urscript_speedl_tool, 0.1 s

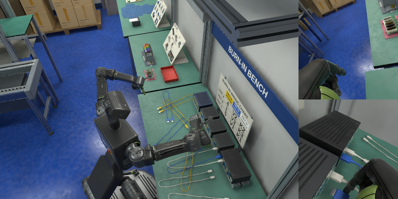R 311 1419 931, 29 96 1, 21 -5 -98, 8, tips 17 29 125, 16 59 126, 7 45 62, -10 43 56, -22 42 50. L -180 1296 1428, 14 99 10, 56 1 -83, 72, tips 15 12 123, 15 -106 124, 6 -43 75, -10 -40 66, -21 -39 59. Base. Camera 1498, -6 70 71, 100 8 0

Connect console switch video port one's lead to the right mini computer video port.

speedl(in_tool([0.040, 0.003, 0.014, -0.03, 0.02, -0.03]), a=5) # right
rq_move(255) # right
set_thumb([-0.009, 0.000, 0.000]) # right
set_index([0.000, 0.000, 0.000]) # right
set_middle([0.000, 0.000, 0.000]) # right
set_ring([0.000, 0.000, 0.000]) # right
set_little([0.000, 0.000, 0.000]) # right
speedl(in_tool([0.000, 0.000, 0.000, 0.00, 0.00, 0.00]), a=5) # left
rq_move(64) # left
set_thumb([0.000, 0.000, 0.000]) # left
set_index([0.000, 0.000, 0.000]) # left
set_middle([0.000, 0.000, 0.000]) # left
set_ring([0.000, 0.000, 0.000]) # left
set_little([0.000, 0.000, 0.000]) # left
set_base([0.000, 0.000, 0.00])
